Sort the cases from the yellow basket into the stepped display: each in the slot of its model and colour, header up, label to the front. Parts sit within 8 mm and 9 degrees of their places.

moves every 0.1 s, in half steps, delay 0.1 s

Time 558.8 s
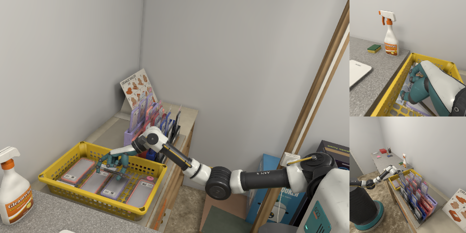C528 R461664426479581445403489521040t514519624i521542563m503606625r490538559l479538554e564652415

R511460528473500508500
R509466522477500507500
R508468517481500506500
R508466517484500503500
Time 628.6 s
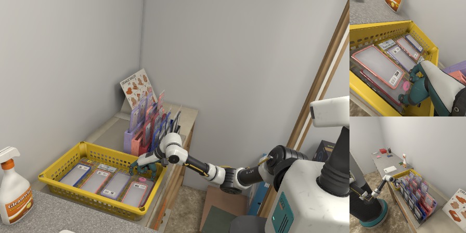C528 R491688454500600500400500509050t515509625i521542563m504606626r490538559l479538554e587673443

hold
R504506496501504501500
R506516495501506501500
R506520495
R503518497
R500514497
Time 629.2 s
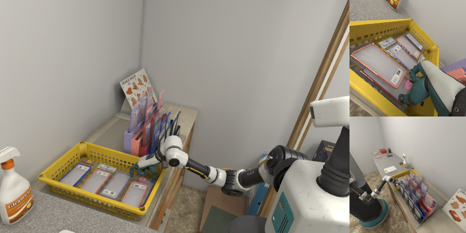C528 R492691453499600500401499512050t515509625i521542563m504606626r490538559l479538554e589674442

R500508497
hold
Rm500501500
Rm500501499
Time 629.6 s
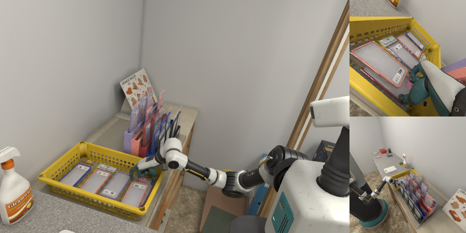C528 R492693453499600500401499512050t515509625i521542563m504606626r490538559l479538554e590675441

Rm500502499
hold
Rt500505500m500489501
Rm500489501
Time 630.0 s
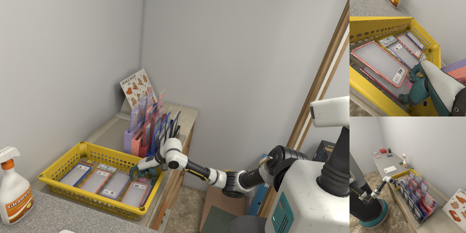C528 R492694453499600500401499512050t515510625i521542563m504607625r490538559l479538554e590675441

Rm500489501
Rt500507499m500489500
Rt500509499m500489500
Rt499510498m500489500
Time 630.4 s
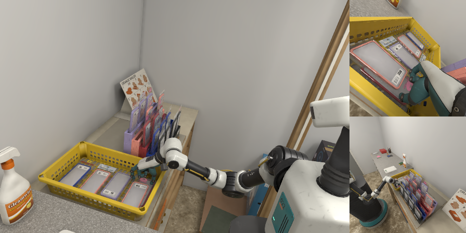C528 R492693453499600500401499512043t515512624i521542563m504598625r490538559l479538554e589675441

Rt499512498
Rt499514498
Rt500516499
hold
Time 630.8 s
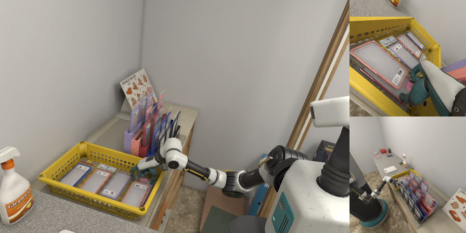C528 R492693453499600500401499512043t514513624i521542563m503599626r490538559l479538554e589675441

hold
hold
R500490497506500500500
R499482496510500499500
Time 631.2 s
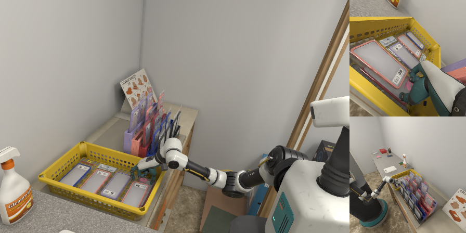C528 R492693453499600501401499512042t514514625i521542563m503600626r490538559l479538554e589675441

R499472493516500497500
R499464493522500494500t501500500
R499458496526498496500
R500458503527498494500t502500499
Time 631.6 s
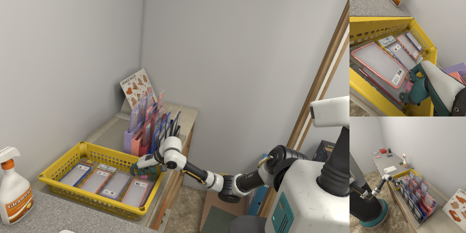C528 R491688453502599513401501512043t515512625i521542563m503598626r490538559l479538554e585677435

R501458507527498494500t501505499
R502458511527496494500t501510499
R506466524523496496500t499515499
R509476537516498497500
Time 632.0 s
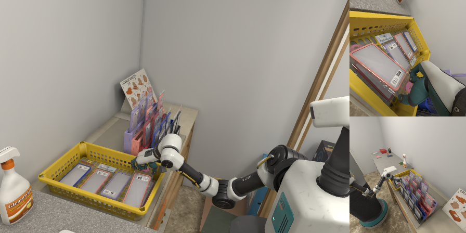C528 R492680456505595531400502509045t516509624i521542563m503595626r490538559l479538554e577678428

R512490540506498500500
R511500536499498501500
R509504522496500501500
hold
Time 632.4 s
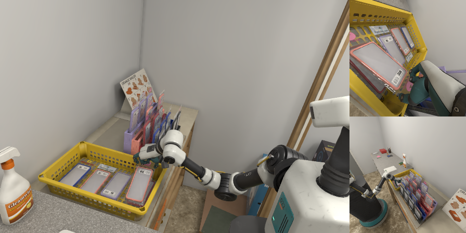C528 R493679464505594534400502508043t515512624i521542563m503597626r490538559l479538554e581675436

hold
hold
hold
Rt500492500m500507500
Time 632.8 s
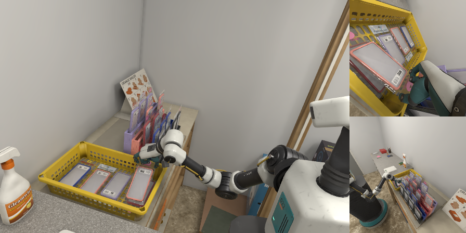C528 R494679464505594534400502509043t515512624i521542563m503597626r490538559l479538554e582674438

Rt501487500m500511499
Rt502486499
Rt501492499m500511498
Rt499501500m501507499
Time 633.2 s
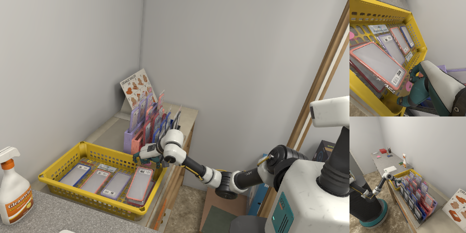C528 R494679464505594534400502509060t516500624i521542563m503608625r490538559l479538554e582674438

Rt499505500m501506499
Rt499505501
Rt500504500
hold
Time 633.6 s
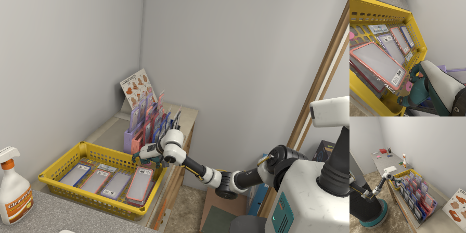C528 R494679464505594534400502509060t515504624i521542563m504614624r490538559l479538554e582674438

hold
R504500507494500500500
R508504517489498497500
R509510519489498497500
R508516512492500497500
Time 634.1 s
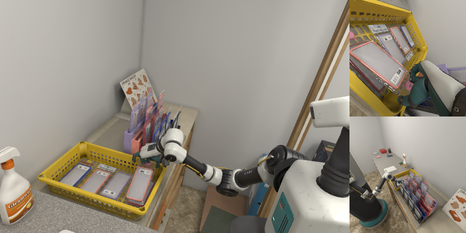C528 R494680466506595530400503508058t515505624i521542563m504615624r490538559l479538554e584672442

R505512503
hold
Rt497500500
Rt496500501
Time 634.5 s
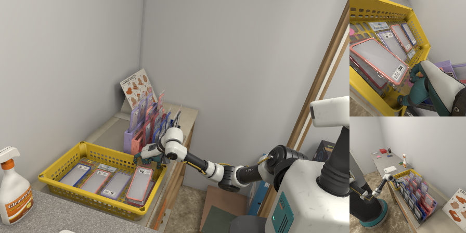C528 R495683468507596527400505508058t516506624i521542563m504615624r490538559l479538554e586671445

Rt495500501
Rt497501500m500491502
Rt499509499
Rt500512499m500491502
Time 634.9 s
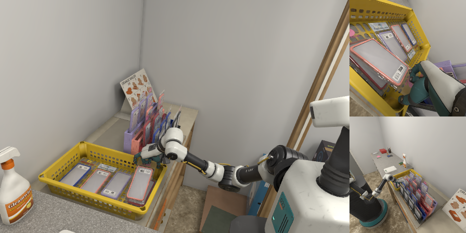C528 R495683468507596527400505508056t513506625i521542563m504613624r490538559l479538554e586671445

Rt501510499m500491501
R500496497m499491501
Rt502505500
hold
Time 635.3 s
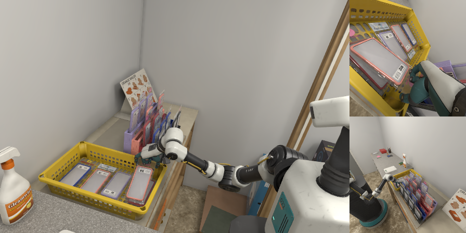C528 R495683468507596527400505508046t514513624i521542563m504605625r490538559l479538554e586671445

Rm500495501
Rt500506500
Rt499506500m501496501
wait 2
R500488497
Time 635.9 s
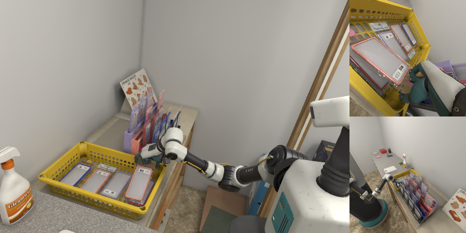C528 R495683468507596527400505508046t515513625i521542563m504605626r490538559l479538554e586671445

R500480497
R500482497501498501500
hold
hold
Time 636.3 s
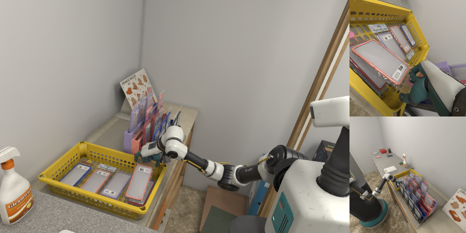C528 R495681468506596527400505507046t515513625i521542563m504605626r490538559l479538554e585670445

R501496499t500506500m500495500
Rm500491501
hold
hold
hold
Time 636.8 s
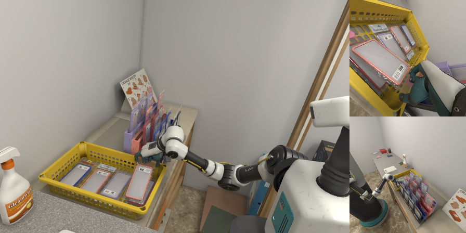C528 R495681468506596527400505507046t515512625i521542563m503603625r490538559l479538554e585670446

Rm501494501
Rt499507499
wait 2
R500498497499500501500
R500502497496500504500
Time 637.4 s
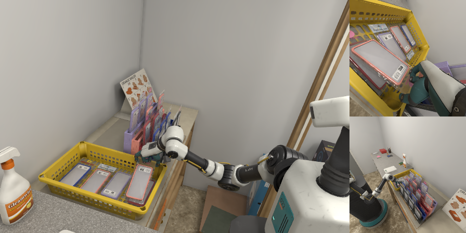C528 R495681468506596527400505507046t515512624i521542563m504603625r490538559l479538554e585670446

R500504497494500505500
R501506499494498505500
R500506497494498505500
R500506497493498507500
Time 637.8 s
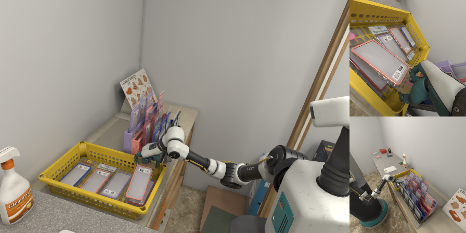C528 R495682468503597523400502506046t514512624i521542563m504603626r490538559l479538554e588669448

R500506497493498507500
R500506497493498507500
R499506499494500505500
R499506499493500504500
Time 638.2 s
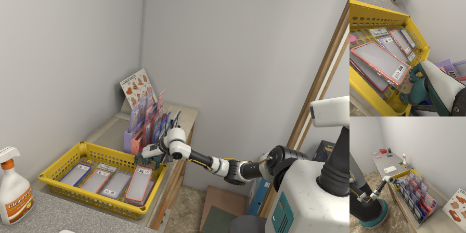C528 R494684467499598518400498505043t514514624i521542563m504602626r490538559l479538554e592667451

R499502499496498504500
R500500497497498503500
hold
hold
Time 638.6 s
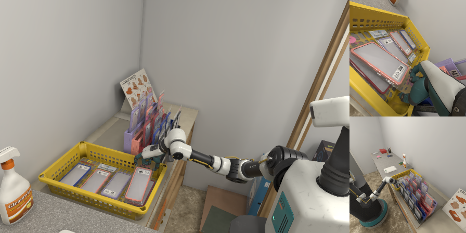C528 R494685467496599515400496505043t514514624i521542563m504602626r490538559l479538554e595666453

hold
Rt501509500m500491500
Rt502512500
Rm500491501
Rt501512500
Rt500514499
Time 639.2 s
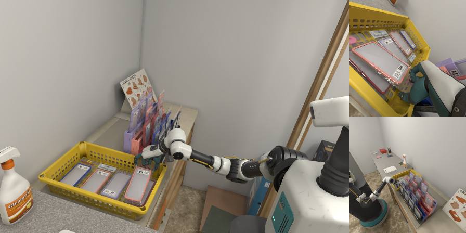C528 R494685467497599515400496505041t516516625i521542563m504602625r490538559l479538554e595666453

Rt499516499
hold
hold
hold
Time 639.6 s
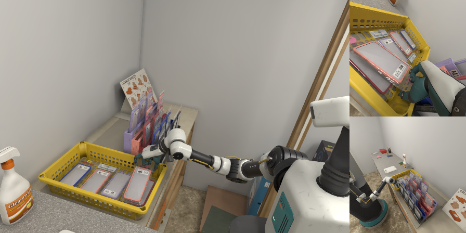C528 R494685467497599515400496505040t516519625i521542563m503605625r490538559l479538554e595666453

R503494497503500500500
R503490495504500499500
R502482490510498496500
R501472486514496495500
R501460477522496494500
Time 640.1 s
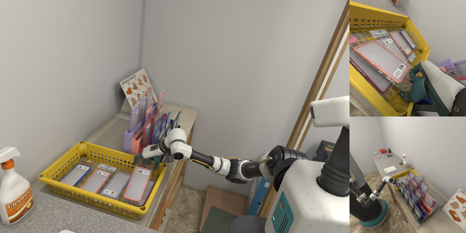C528 R494684467498598518400497504040t516519625i521542563m503606625r490538559l479538554e593667452

R499450472527498494500
R496442463533500495500
R494436457536500495500
R493434450537500494500
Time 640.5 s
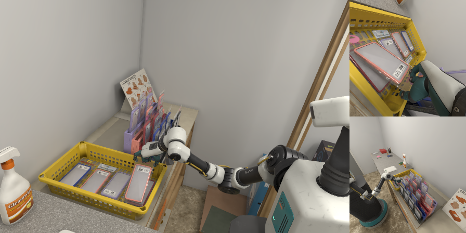C528 R494675463501594535400500502040t516519625i521542563m503606625r490538559l479538554e583673440

R492436449536500492500
R494442452532502493500
R495446459527500494500
R498450464523500496500
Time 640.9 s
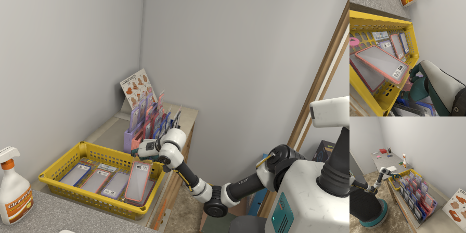C528 R492663454504583556400503503040t516519625i521542563m503606625r490538559l479538554e565678414

R497452470520500495500
R497446473517500498500
R494436478516496499500
R491422487516492499500
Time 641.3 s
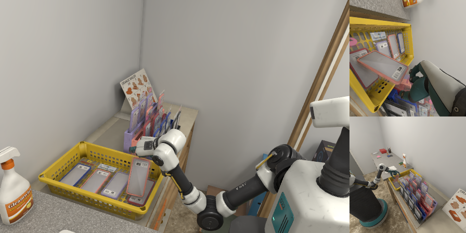C528 R492653448506574567400506503040t516519625i521542563m503606625r490538559l479538554e556675399

R487410498516486499500
R484402509514478501500
R482398522515472502500
R478398533514468504500
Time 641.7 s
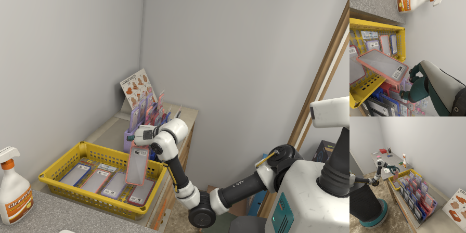C528 R489636448500566575400506494040t516519625i521542563m503606625r490538559l479538554e547667398

R477404540512466505500
R478406544512464505500
R479412546512462505500
R479414546512462505500
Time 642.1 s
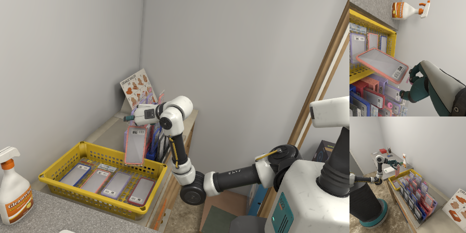C528 R483616456480558579404505472040t516519625i521542563m503606625r490538559l479538554e540656414

R480416547511462506500
R483418547511462506500
R485420549511462506500
R486424547511462506500
